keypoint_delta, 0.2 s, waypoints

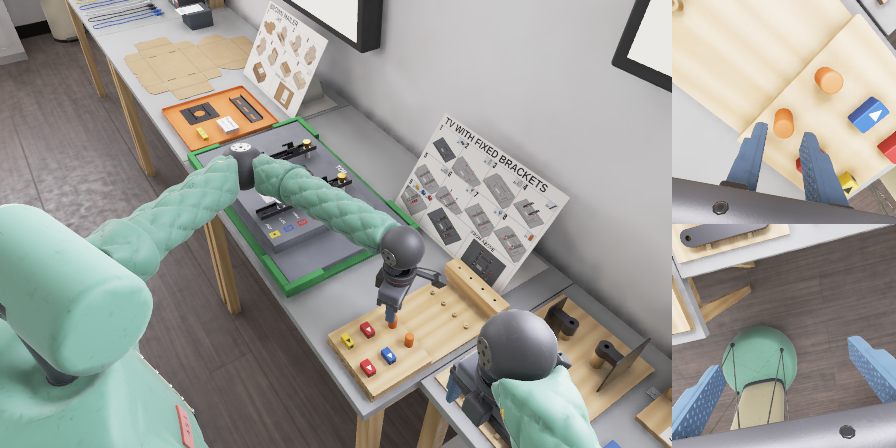R 211 730 334, 0 100 0, 54 0 -84, 110. L 131 947 700, 0 100 0, -46 0 -89, 30. Camera 1019, 0 69 72, 100 0 0

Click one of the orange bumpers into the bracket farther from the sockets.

R500500500500500499500500499 L499501501
